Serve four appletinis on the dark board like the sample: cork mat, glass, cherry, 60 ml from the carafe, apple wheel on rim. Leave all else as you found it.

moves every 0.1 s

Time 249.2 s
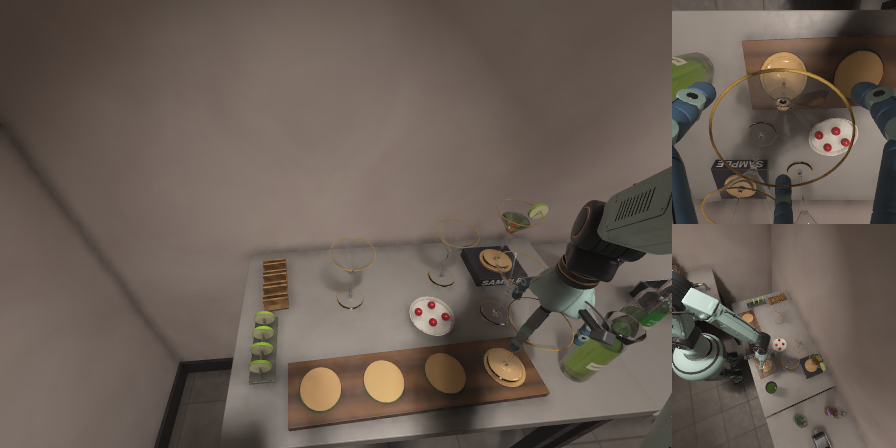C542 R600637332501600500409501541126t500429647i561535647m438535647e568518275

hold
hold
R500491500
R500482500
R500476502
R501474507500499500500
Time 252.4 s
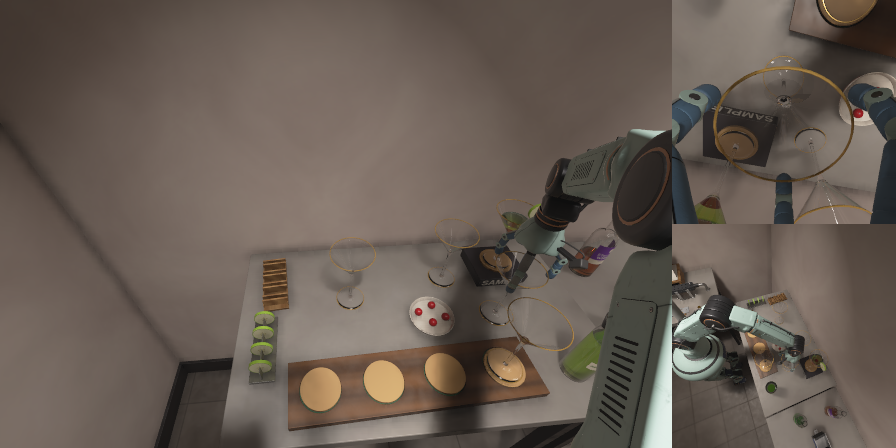C542 R611642371500600500401500517116t500435647i557533647m442533647e579539302

Rt500507500i492495500m508495500
Rt500492500i497498500m503498500
Rt500493500i501500500m499501500
Rt500499500i496498500m504498500
Rt500507500i491495500m509495500
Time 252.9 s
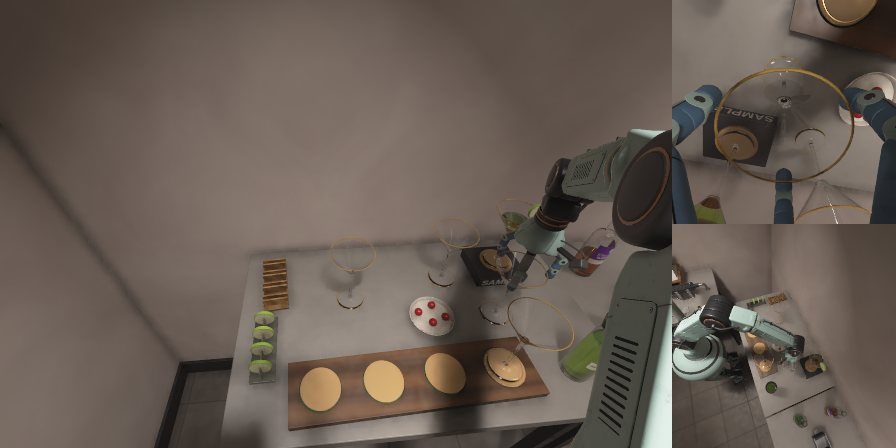C542 R611642371500600500401500517109t500434647i553530647m448530647e579539302

Rt500509501i487493500m512493500
hold
Ri490495500
hold
Rm510496500
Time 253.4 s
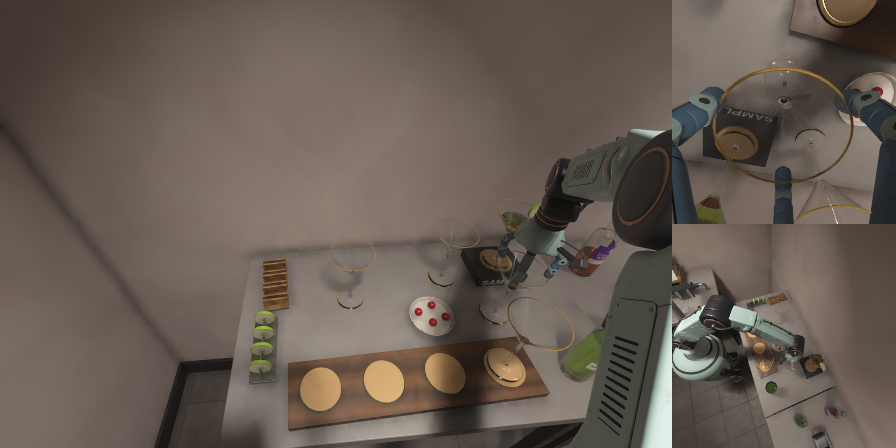C542 R611642371500600500401500517102t500437647i550528647m450528647e579539302

Rt500507500
hold
R501499500
R501492500
R500483500
R497477499
R492475496
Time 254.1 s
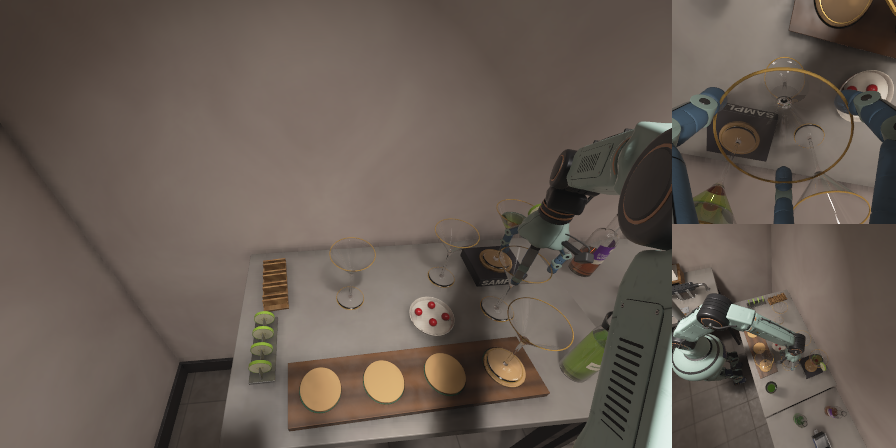C542 R611636370500600500401500517102t500437647i550528647m450528647e578536300

R483475492
R474477487
R469479482
R466479478
R467481475
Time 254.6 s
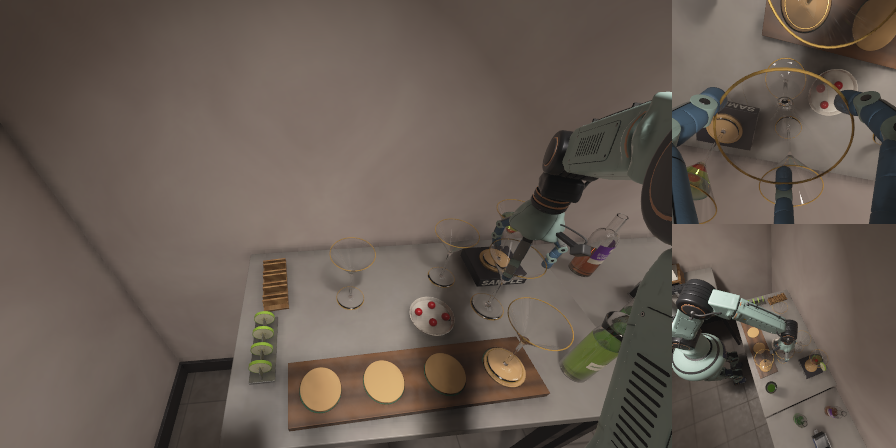C542 R598624363500600500401500517100t500438647i549528647m452528647e569526289

R467483472m507495500
R468486470t500504501i495497501m504496501
R469490468t500503501i497497501m502497501
R470495466t500502500i498498500m501498500
R471500464t500503500m503498500
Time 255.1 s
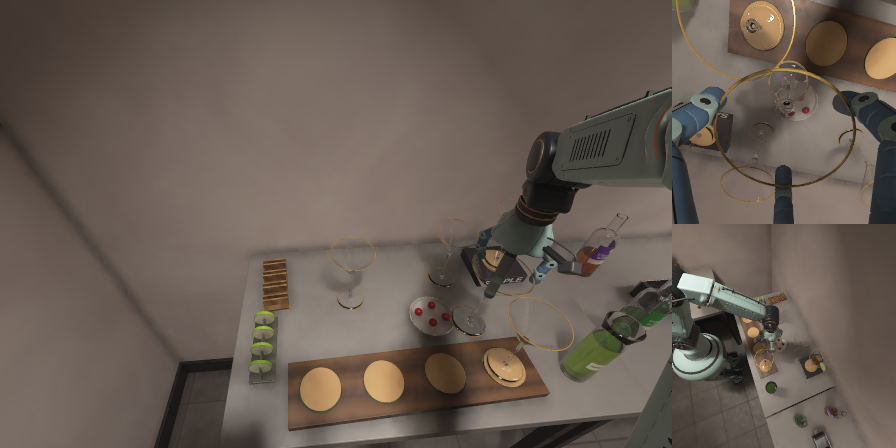C542 R581618346500600501401500517101t500437647i548528647m451527647e560516271

R472506465t500506500i495496500m506496500
R474513467m505496500
R477519473t500505500i496496500m504497500
R480521479t500503500i497497500m503497500
R485518485i498497500m502498500
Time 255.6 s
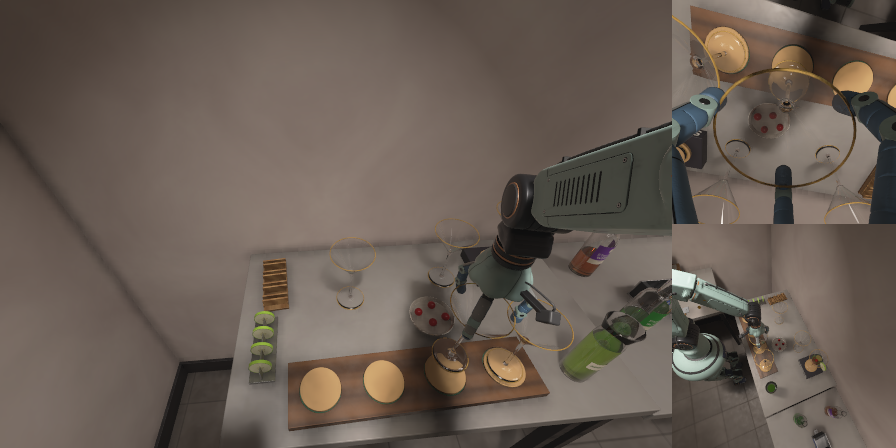C542 R568626330500600500401500517100t500437647i548527647m452527647e556513261

R490513491t500502500i498498500m501498500
R495507496t500503501i499499500
hold
Rm501499500
Rt500504500i498497500m502498500
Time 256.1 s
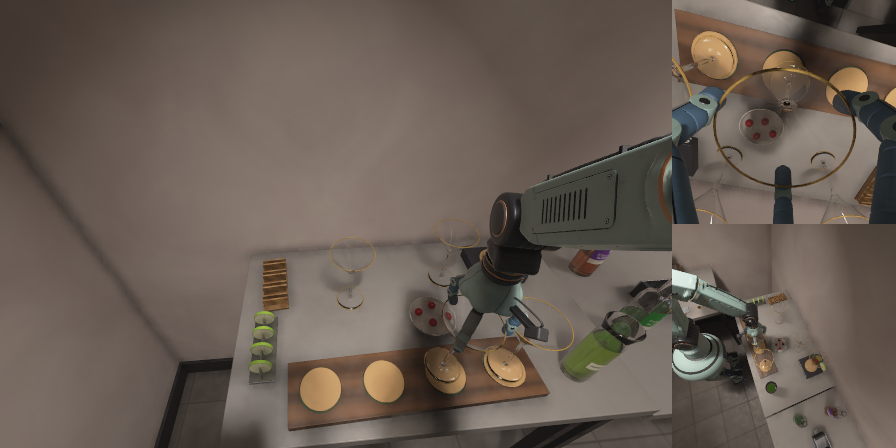C542 R565630327500600500401500517101t500437647i549527647m451527647e556513261

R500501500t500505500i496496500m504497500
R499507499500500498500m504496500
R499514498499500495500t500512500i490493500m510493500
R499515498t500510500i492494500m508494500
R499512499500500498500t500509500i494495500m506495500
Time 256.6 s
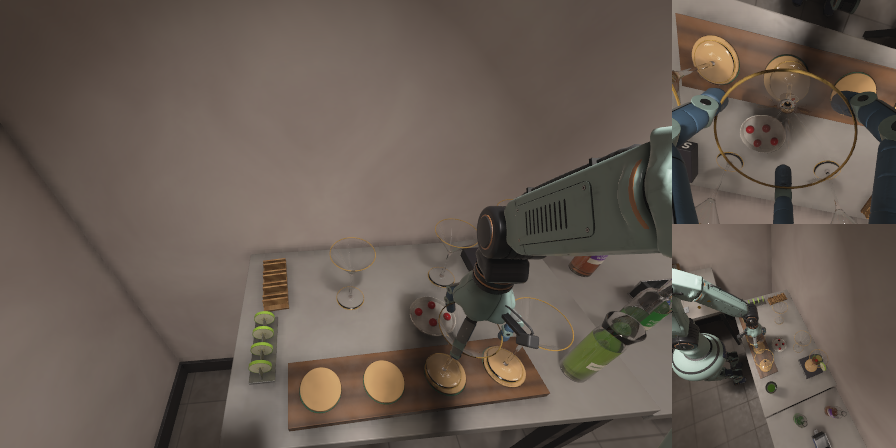C542 R565635326504600499402505517098t500439647i548526647m452526647e556513264

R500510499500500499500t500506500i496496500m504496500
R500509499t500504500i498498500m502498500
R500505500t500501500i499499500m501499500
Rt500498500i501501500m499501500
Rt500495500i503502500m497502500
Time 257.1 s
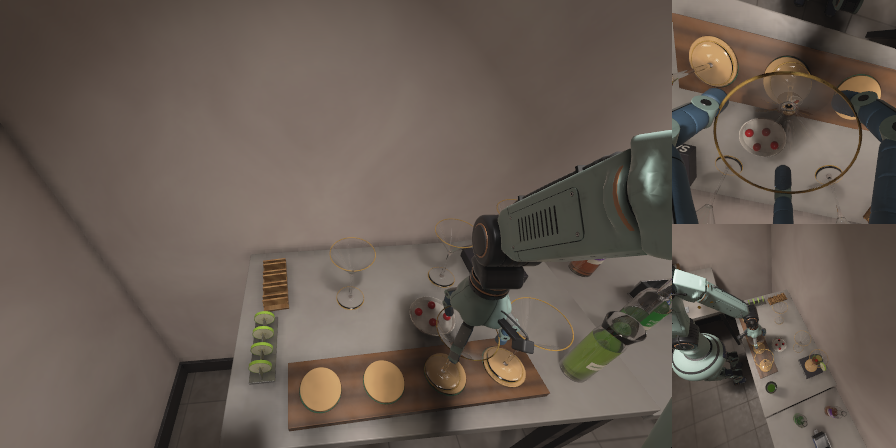C542 R565638326505600499402505517099t500438647i549527647m451527647e556514266

Rt500494500i505503500m495503500
Rt500488500i514509500m486509500
Rt500493500i511507500m489507500
hold
Rt500501500
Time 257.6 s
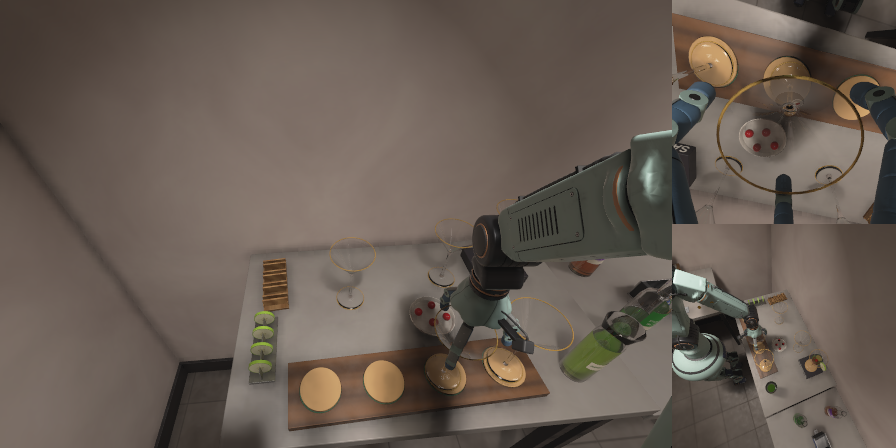C542 R565638326505600499402505517126t500428647i561535647m439535647e556514267

hold
Ri500501500
hold
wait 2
R500492500
R500483501500500499500
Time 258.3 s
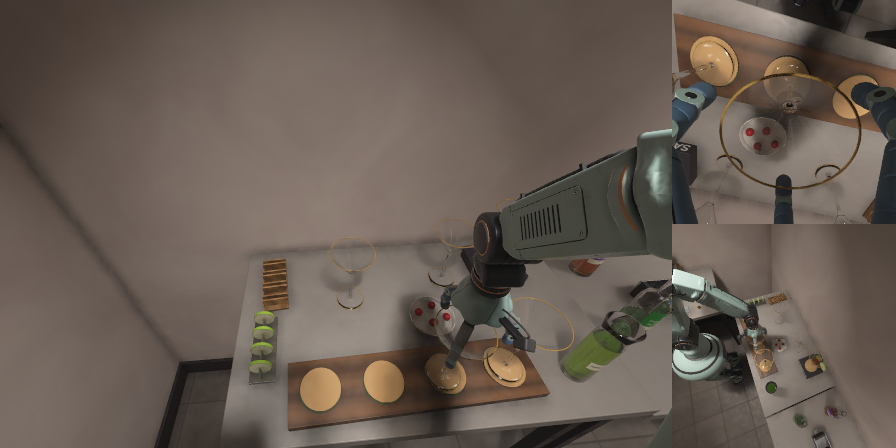C542 R565636326505600499402505517126t500429647i561535647m439535647e555514265

R500477502
R501475506
R504478517500502500500
R507482529500503501500
R509485539500504501500
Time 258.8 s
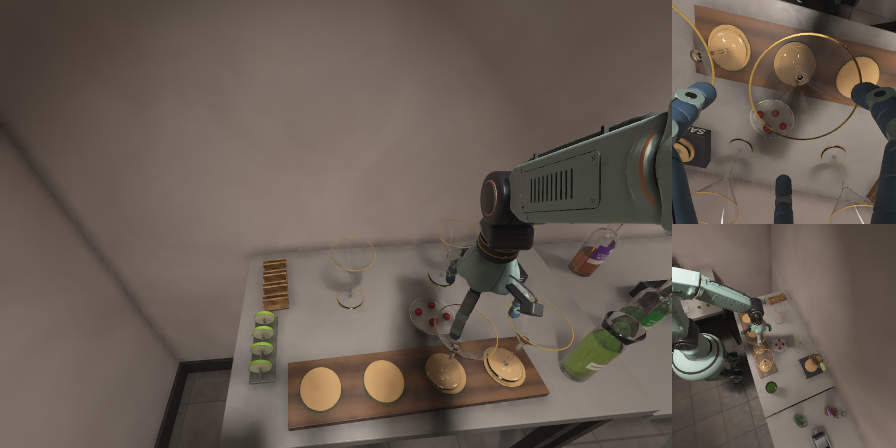C542 R567624336505600499402505520126t500429647i561535647m439535647e555513264

R511486544500504501500
R512489546501504501500
R512492545501505501500
R510496538501504501500
R508499534501503500500
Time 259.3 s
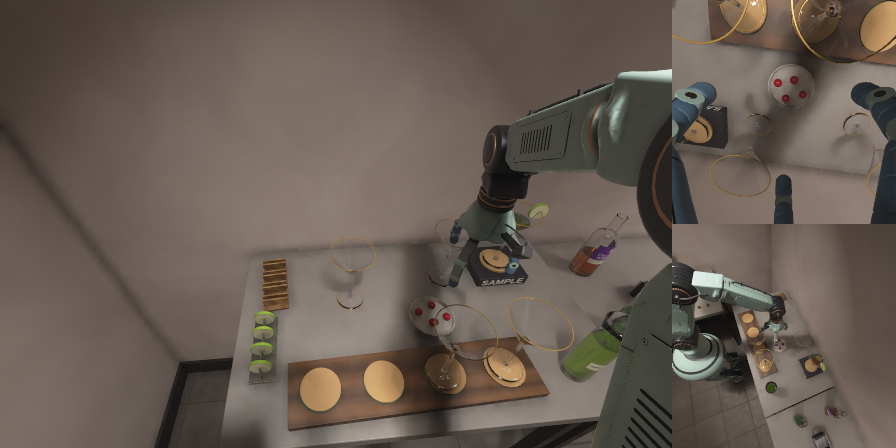C542 R572619358503600499404503527126t500429647i561535647m439535647e558520280

R509501535501503500500
R510503540501504501500
R511507545501505501500
R512511547501505501500
R512514547501505501500
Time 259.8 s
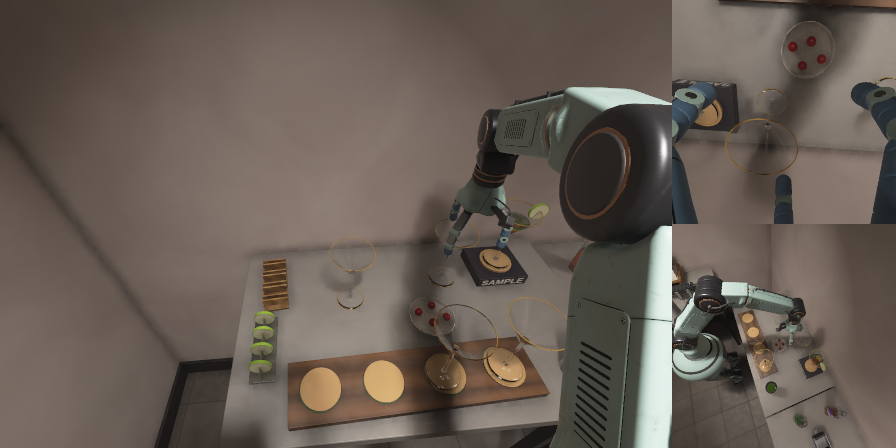C542 R578623382502600499406502535126t500429647i561535647m439535647e562532299

R512517544501504501500
R510518539501504500500
R508518534501504500500
R506514524
R504511516501501500500
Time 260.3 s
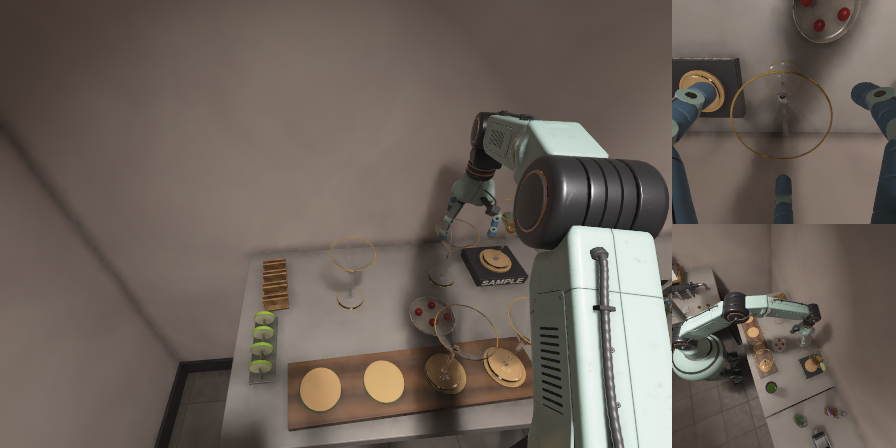C542 R582631400501600499409501541126t500429647i561535647m439535647e566551316

R502505507
hold
R500499500
hold
R500501501
R500506502500501501500
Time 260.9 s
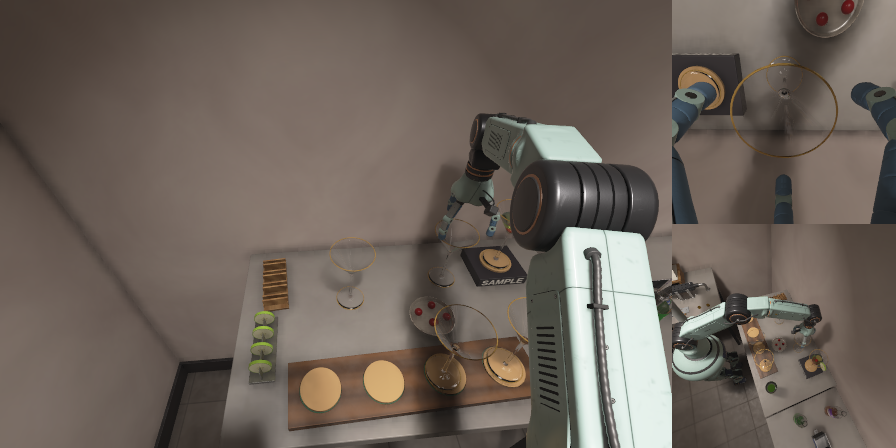C542 R582632401501600500409501541126t500429647i561535647m439535647e567554318

R500511503
R500516502
R500518502501500500500
R500516501
R500512500
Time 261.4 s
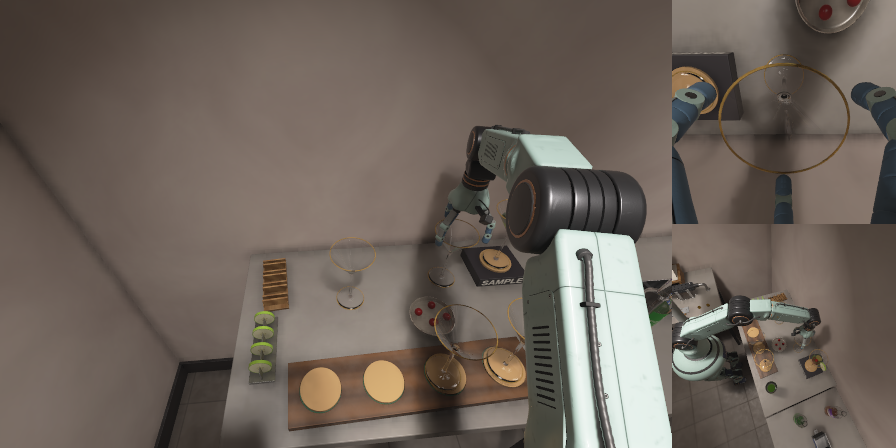C542 R582640402500600500409500542126t500429647i561535647m439535647e567557319

R500507499
hold
hold
Rt500506500i495497500m505498500
Rt500512500i490494500m510495500
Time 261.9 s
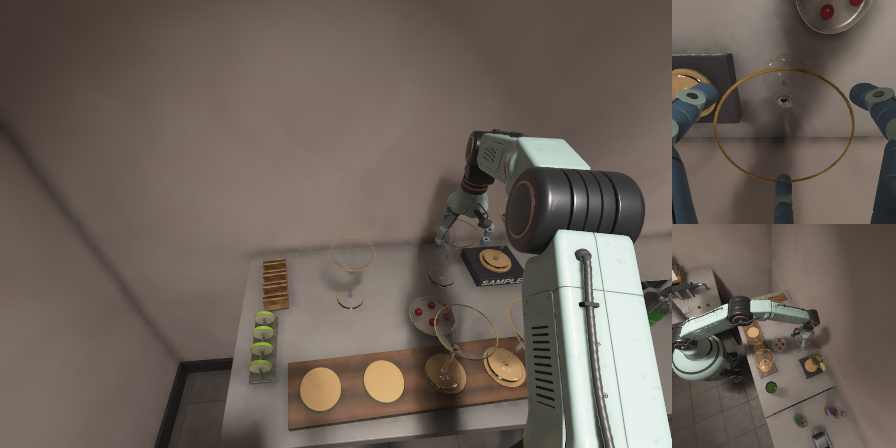C542 R582642402500600501409500542119t500432647i558534647m441534647e567557319

Rt500511500i490494500m510495500
Rt500507500i496498500m503498500
Rt500498500m503498500
Rt500495500i496498500m503498500
Rt500500501i491494500m508495500
Rt500506501i487492500m512493500
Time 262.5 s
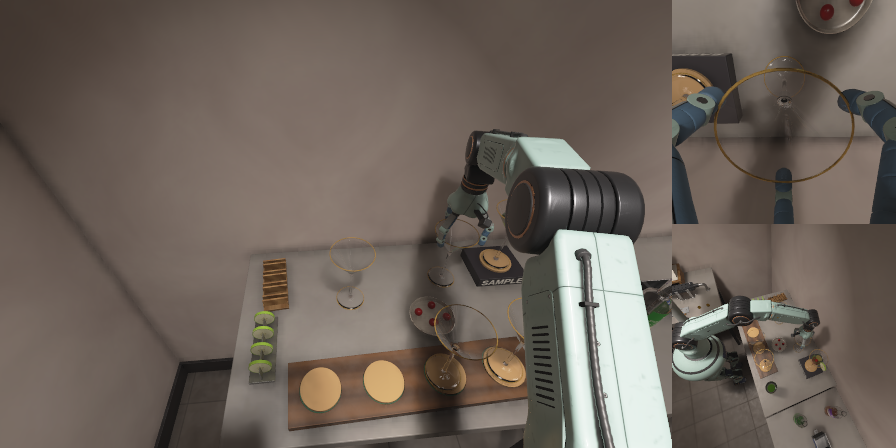C542 R582642402500600501409500542105t500436647i551529647m449529647e567557319

hold
hold
R500491500
R499481500
R496474497
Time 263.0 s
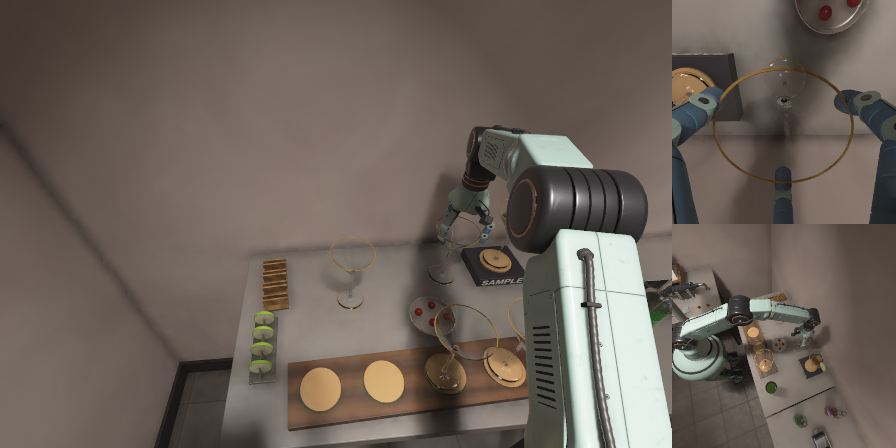C542 R582638402500600501409500542102t500437647i550528647m450528647e567556319

R490474491
R482477482
R474480474
R469481469
R467483467
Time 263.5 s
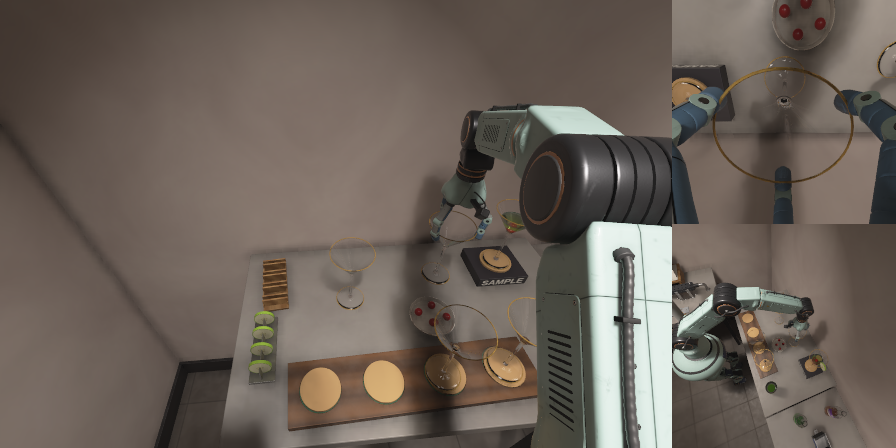C542 R571626391500600501409500542102t500437647i550528647m450528647e561540308

R468487466
R468489464
R469490463
R470492463
R470494462
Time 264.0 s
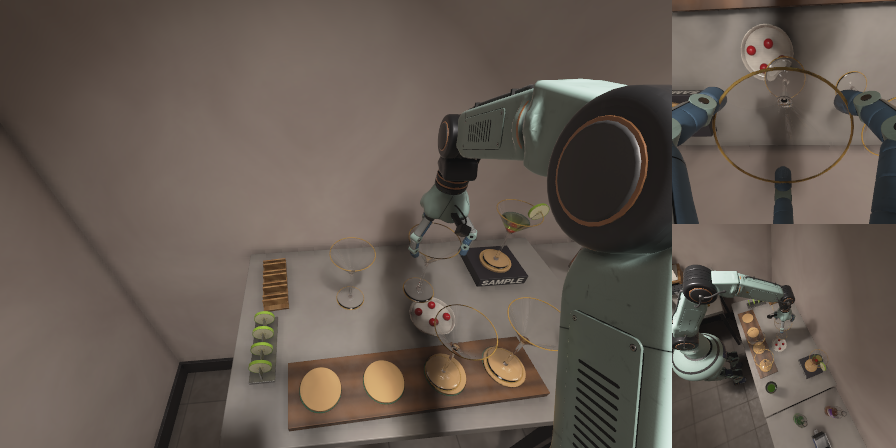C542 R554621371500600501409500542102t500437647i550528647m450528647e554526291

R471495461
R472496459
R475498458
R477499457
R479501457
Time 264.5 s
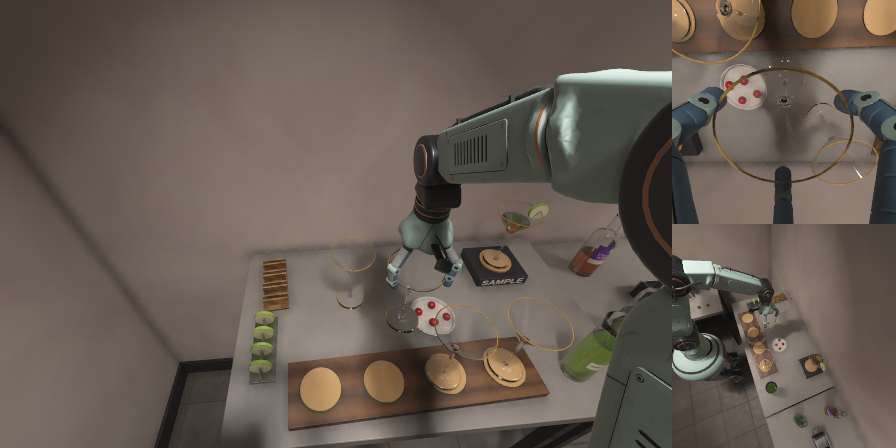C542 R540620349500600501409500542102t500437647i550528647m450528647e550516273

R481506456
R482510457
R482515461
R484517467
R488516476
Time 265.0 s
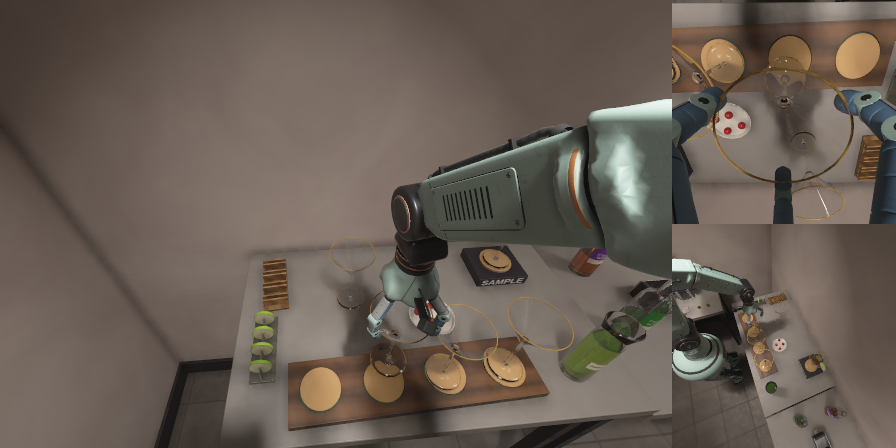C542 R531627327500600501409500542102t500437647i550528647m450528647e550513260

R492511486
R496505493
hold
hold
hold
hold
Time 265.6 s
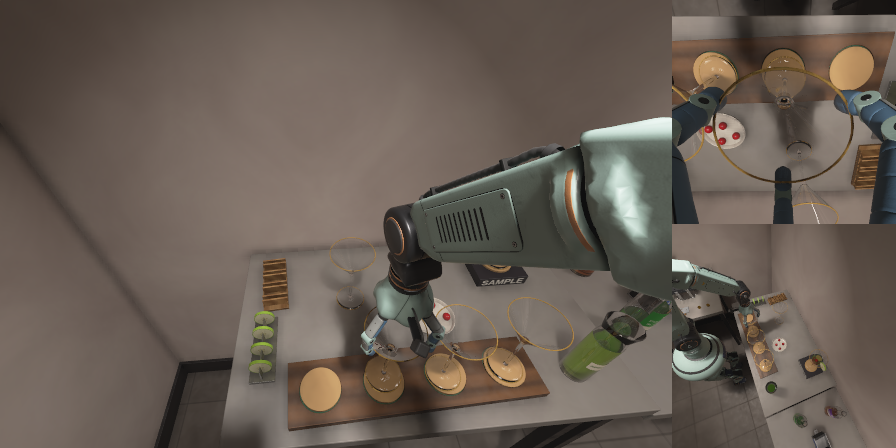C542 R529630323500600501409500542102t500437647i550528647m450528647e550512259

R499507499
R498514498499500499500
R499514499
R500511500500500499500
R500509500
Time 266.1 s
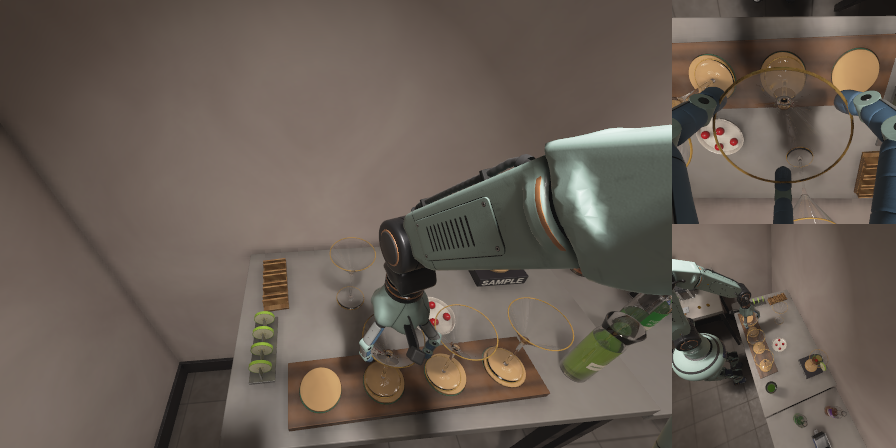C542 R528635322501600500409501542102t500437647i550528647m450528647e549513263

R500508499t500504500i492497500m507496500
R500505500t500501500i497499500m502499500
R500502500t500499500i502501500m498501500
Rt500496500i505502500m496502500
Rt500495500i506503500m495503500
